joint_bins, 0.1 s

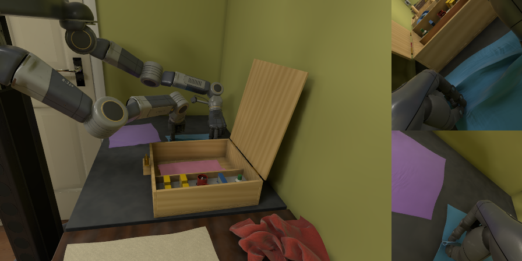R joints -28 56 -51 38 70 -57 -54, 426 255 15, 0 0 -100, -16 99 0, 3, tips 15 23 124, 19 38 120, 6 45 63, -10 42 57, -22 41 51. L joints 28 64 -59 19 91 -79 -101, 605 275 14, 1 -1 -100, -16 99 -1, 0, tips 14 -39 122, 24 -47 125, 6 -55 123, -10 -42 56, -22 -41 51. Torso joints 564. Base. Camera 579 -656 469, -5 91 -40, 100 8 5

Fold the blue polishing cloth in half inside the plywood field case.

129 128 128 131 127 127 130 0 128 128 128 128 128 128 128 128 128 128 128 128 128 128 128 130 128 128 134 127 127 132 151 128 133 127 129 122 127 127 123 127 128 128 131 128 129 129 128 128 128 128
